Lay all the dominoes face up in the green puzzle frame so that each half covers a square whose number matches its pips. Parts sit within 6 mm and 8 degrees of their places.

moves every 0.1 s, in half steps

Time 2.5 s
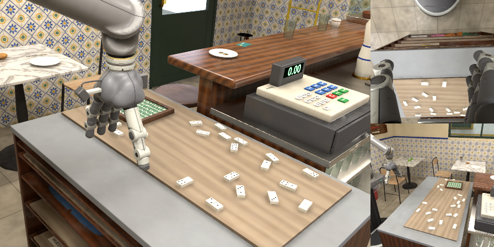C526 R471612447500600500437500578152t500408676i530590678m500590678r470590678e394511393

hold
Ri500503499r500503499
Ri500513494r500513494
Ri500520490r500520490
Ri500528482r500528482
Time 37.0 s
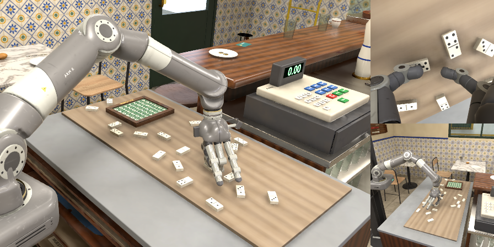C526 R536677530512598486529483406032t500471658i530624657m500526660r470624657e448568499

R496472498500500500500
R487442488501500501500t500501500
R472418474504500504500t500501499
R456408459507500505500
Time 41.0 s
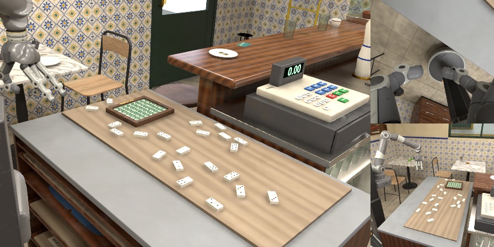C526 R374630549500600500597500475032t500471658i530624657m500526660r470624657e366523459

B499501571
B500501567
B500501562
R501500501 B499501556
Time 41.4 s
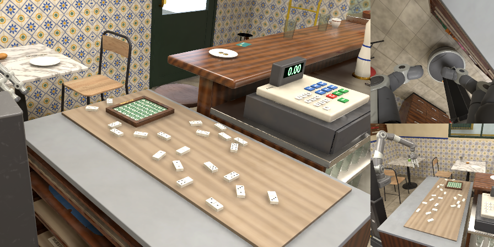C526 R348630542500600500600500493032t500471658i530624657m500526660r470624657e356523451

R503500500 B499501551
B499501546
B499501540
R501500501 B499501533
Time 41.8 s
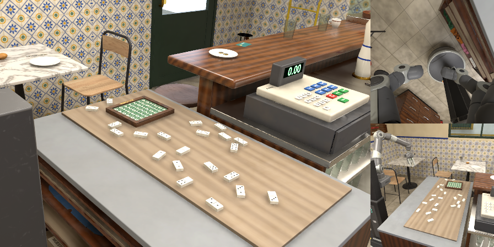C526 R330630533500600500600500507032t500471658i530624657m500526660r470624657e350523444

B499501526
B499501519
R501500501 B500501512
hold
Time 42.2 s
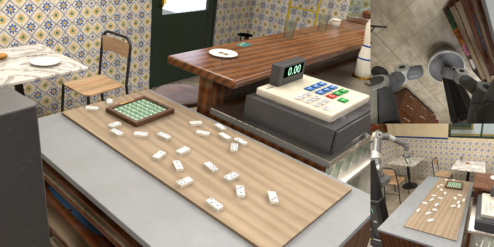C526 R322629528500600500599500514032t500471658i530624657m500526660r470624657e348523440

R501500501 B504501500
B513501499
B523501497
B532500491
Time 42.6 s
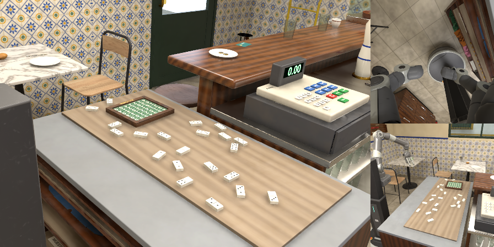C526 R314629531500600500599500516032t500471658i530624657m500526660r470624657e343523443

B540500488
B548500490
B554499491
B559499491
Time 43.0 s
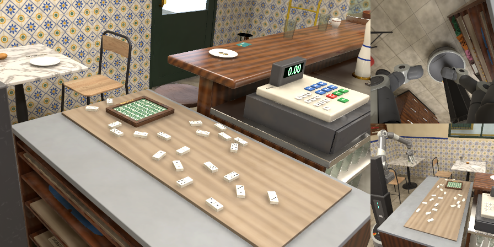C526 R301629544500600500599500515032t500471658i530624657m500526660r470624657e328523457

B563498493
B565498494
B566498496
B566498498
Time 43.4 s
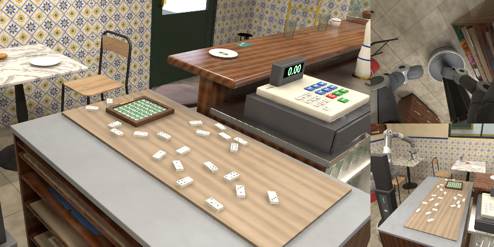C526 R278630567500600500599500514032t500471658i530624657m500526660r470624657e307523477

B565498499
B562498500
B559498501
B553498502
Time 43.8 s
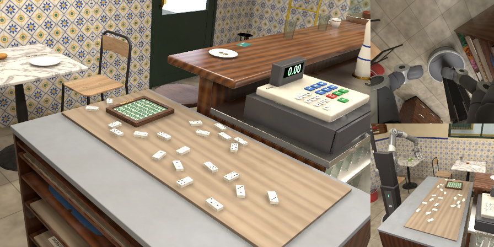C526 R259630587500600500599500514032t500471658i530624657m500526660r470624657e287523497

B546499504
B538499504
B530499503
B522499502
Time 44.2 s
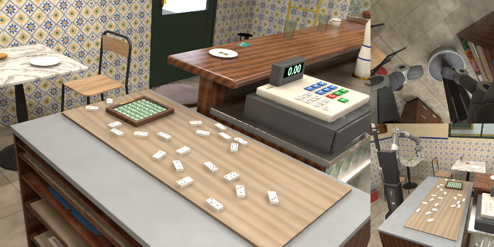C526 R247630598500600500599500514032t500471658i530624657m500526660r470624657e274523509

B512499503
B504499501
B500499496
B500499488
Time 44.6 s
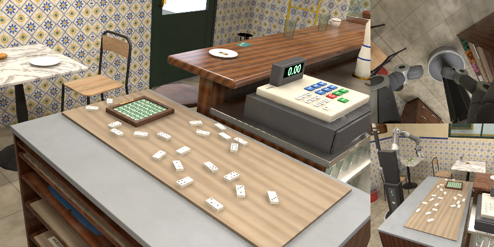C526 R246629599500600500599500514032t500471658i530624657m500526660r470624657e271523511

B501499481
B502499476
B502499472
R503500500 B502499467
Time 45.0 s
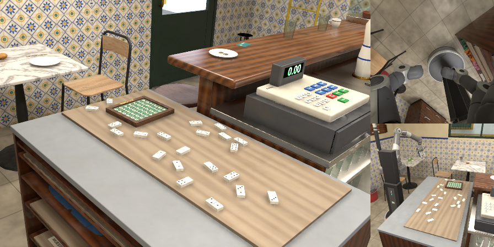C526 R255630605500600500600500506032t500471658i530624657m500526660r470624657e273523515

B503499462
R501500501 B503499457
B503499453
B503499448
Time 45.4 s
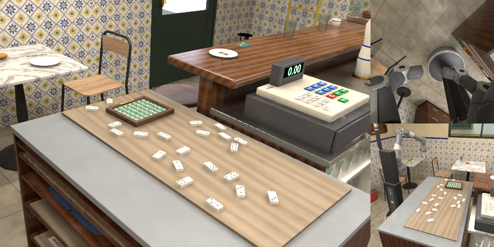C526 R273630615500600500600500492032t500471658i530624657m500526660r470624657e278523522

B504498443
R501500501 B504498439
B504498436
B505498432
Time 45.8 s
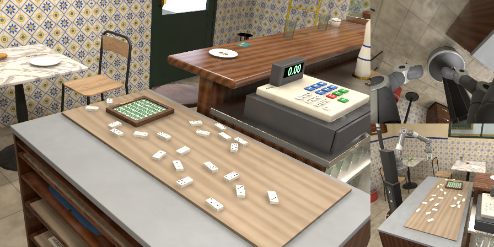C526 R299630624500600500596500473032t500471658i530624657m500526660r470624657e286523532

R501500499500502500500 B505498429
B505498427
B505498424
B505498422
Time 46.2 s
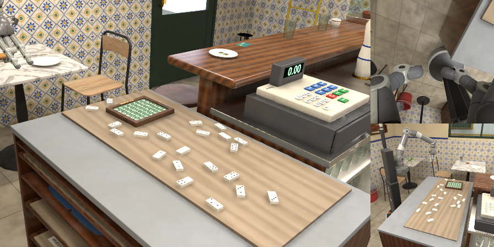C526 R333630628500600500587500450032t500471658i530624657m500526660r470624657e298523542

B504498421
B504498419
B505498417
B505498417
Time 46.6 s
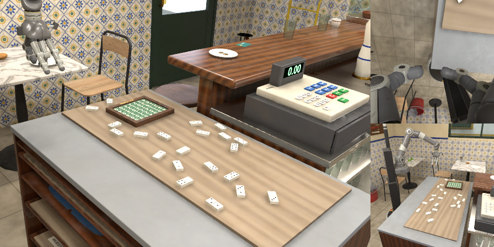C526 R370630623500600500571500430032t500471658i530624657m500526660r470624657e313523548

B505498419
B505498419
B505498419
B504497420
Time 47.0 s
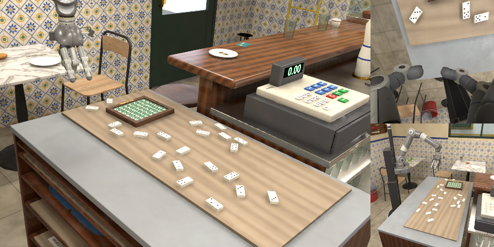C526 R403630609500600500551500414032t500471658i530624657m500526660r470624657e330523551

B504497422
B504497424
B503497427
B503497429
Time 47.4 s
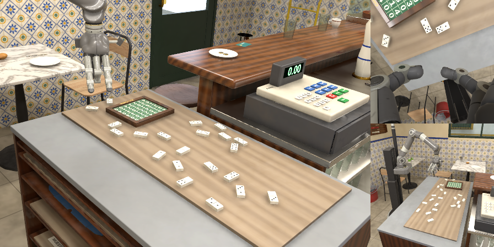C526 R427630592500600500532500405032t500471658i530624657m500526660r470624657e346523550

B503497431
B503497435
B502497439
B502497442
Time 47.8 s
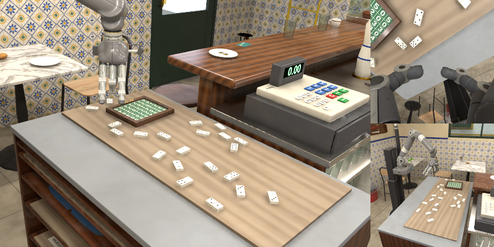C526 R449630568500600500510500400032t500471658i530624657m500526660r470624657e359523546

B502497446
B502497451
B502497457
R499498501 B502496462
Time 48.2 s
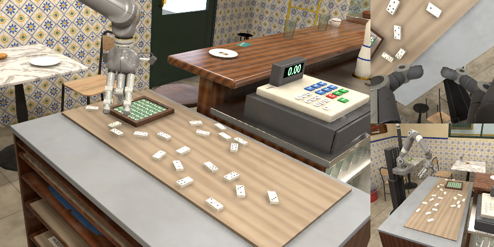C526 R459630550500600500495500400032t500471658i530624657m500526660r470624657e367523541

B501496467
B501496473
R499500501 B501496477
B501496483
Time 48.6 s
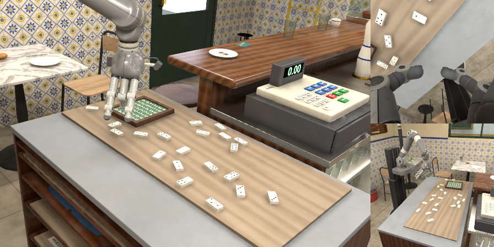C526 R464630540500600500487500401032t500471658i530624657m500526660r470624657e372523538

R500500503500498500500 B501496489
R499500501
hold
hold
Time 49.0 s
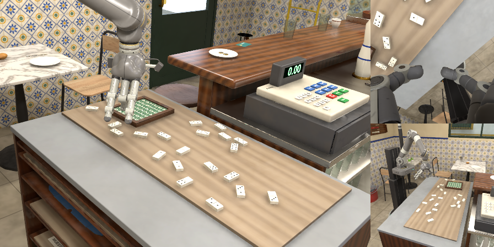C526 R464630538500600500487500401032t500471658i530624657m500526660r470624657e373523537

hold
hold
R520504520499500496500 B500500500
R546512542498500491500
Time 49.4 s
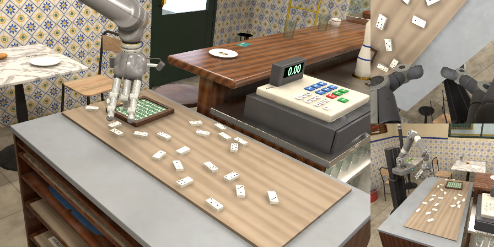C526 R467630541502600500487500401032t500471658i530624657m500526660r470624657e373524538

R571528565497500487500
R589542582495500483500
R597550588493502480500
R598552590494502478500
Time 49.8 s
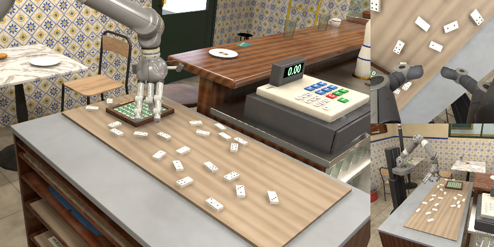C526 R487640559514599495486497401032t500471658i530624657m500526660r470624657e383536551

R598556590494500478500
R597560588494500478500
R598564590497500479500
R597564588497500479500
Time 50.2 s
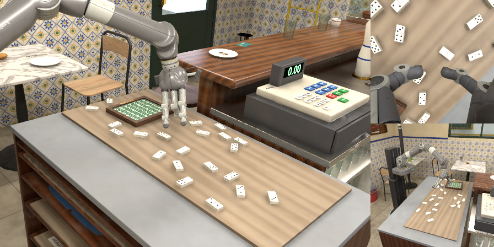C526 R509653579528596490485494401032t500471658i530624657m500526660r470624657e395557564

R585558577497500479500
R577550568497500481500
R568546562498500483500
R557552549498500486500
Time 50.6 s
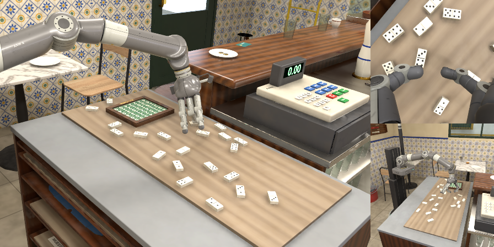C526 R525665594538591487484492402032t500471658i530624657m500526660r470624657e406582568

R546554540499498490500
R528534523501498492500
hold
R501496501
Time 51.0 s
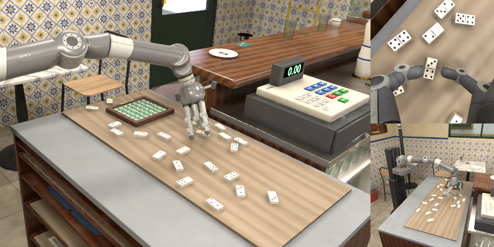C526 R530671598542590487484493401032t500471658i530624657m500526660r470624657e412596565

hold
hold
hold
R500516500
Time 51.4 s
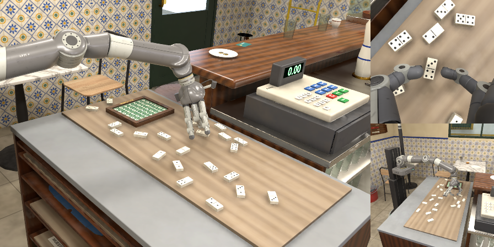C526 R530671598543589487485493401032t500471658i530624657m500526660r470624657e412595565

R501536499
R503540497
R501530499t500504500m500496500
R499518499t500511500m500489500
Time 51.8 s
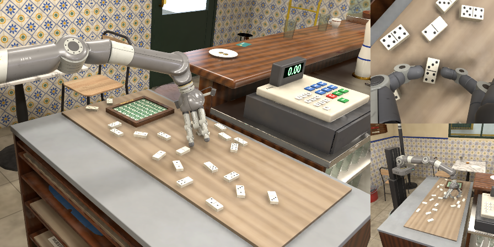C526 R530679598543590487485493401029t500473658i530624657m500525660r470624657e413600565

R500510500t500502499i500499501m500497499r500499500
R500506500t500501500i500501500m500498500r500500499
Rm500498499r500501499
Rt500501499i500497503m500495498r500499501
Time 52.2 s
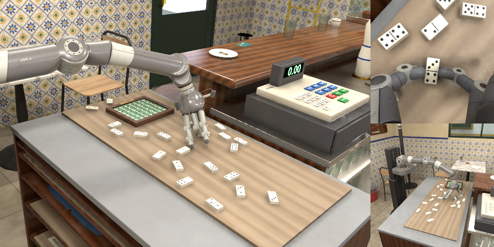C526 R530680598543590487485493401022t500476658i530626656m500521660r470624657e413600565

Rt500502498i500492507m500493497r500494505
Ri500492507m500495498r500493506
Rt500503499i500492506m500495499r500492506
R500498500i500493505r500492506
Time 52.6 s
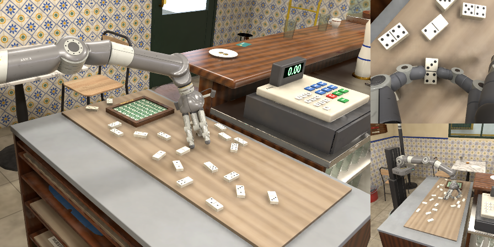C526 R530680598543590487485493401019t500476657i530615665m500518659r470617663e413600565

R500488500i500494504r500492506
R497478500500496503500i500493505r500492505
R484472503494484508500t500503499i500493504r500492505
R468472509489468515500r500492505
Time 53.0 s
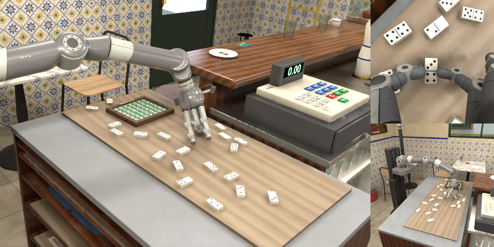C526 R528675598540591488494489401018t500476658i530607670m500517660r470608669e412597565

R449482515483446523500i500498501r500494504
R435490520480430529500i500497501
R431494521481426530500r500499501
R429494520484424530500i500498501
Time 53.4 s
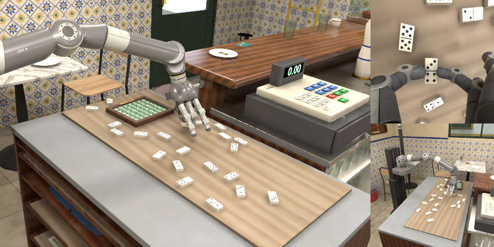C526 R515673602528596492541480411018t500476658i530604672m500517660r470603672e409587567

R429498520487422530500r500501499
R432500520491422529500i500501500
R445504516494438524500
R461512510499456517500
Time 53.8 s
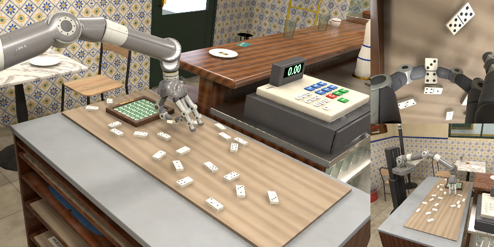C526 R499674607511599496587489452018t500476658i530604672m500517660r470604672e407580566

R480526504501476510500
R494532500
R500526500
R500514500
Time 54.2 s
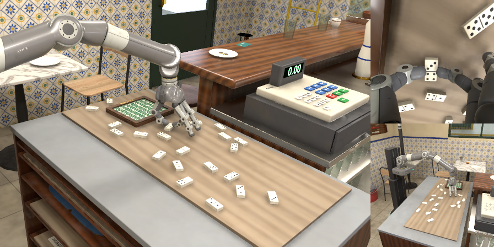C526 R498679608508600497590491458018t500477658i530604672m500518660r470604672e408582565

Rt500502499i500501499r500502499
R501500499i500503498m500496498r500503498
R501490499t500502500r500504498
R500476503500498500500i500503498
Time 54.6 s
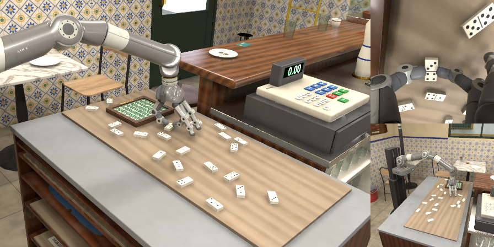C526 R498678607508600497590491458018t500477658i530606670m500517660r470607670e408582565

R493468519500482500500i500503498r500503499
R488468538501464499500r500502499
R481470560504442496500i500502499
R474472576506426495500
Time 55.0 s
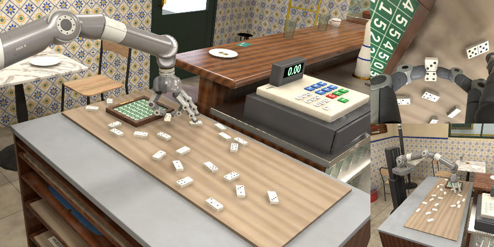C526 R494671618510599502599490491017t500477658i530609668m500517660r470610669e407578566

R471478582503420492500
R474484585504420489500
R472488583504420489500
R474490579502422487500t500503499i500498501m500495498r500498501
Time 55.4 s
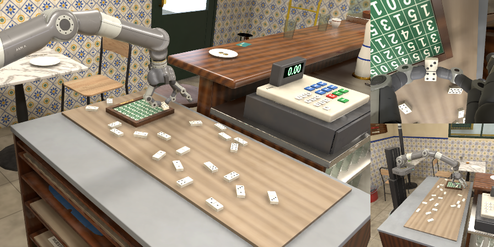C526 R488668637514598512584482551017t500477658i530610668m500517660r470610669e404577568

R479494564502438487500i500497502
R483500547502456490500i500497502r500497501
R491502524502478496500i500497502r500498501
R498502507501494499500
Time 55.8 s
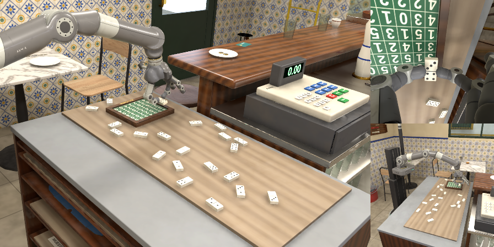C526 R485668646516597517565477572017t500476659i530606670m500517660r470606670e403578570

R501500499i500499500m500496498
Ri500502499r500501499
Ri500503498r500502499
Ri500504498r500503498
R500506500t500502499
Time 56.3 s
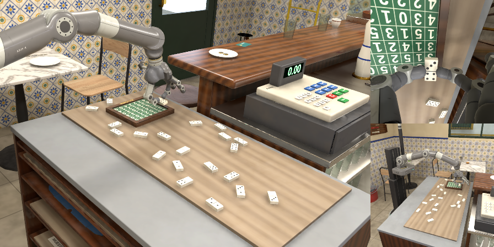C526 R486668646516597517566477572017t500476659i530608669m500517660r470608669e403578569

R500516503497502497500
R498524504
R500528503i500501499m500497499r500502499
R504522499i500502498r500503498
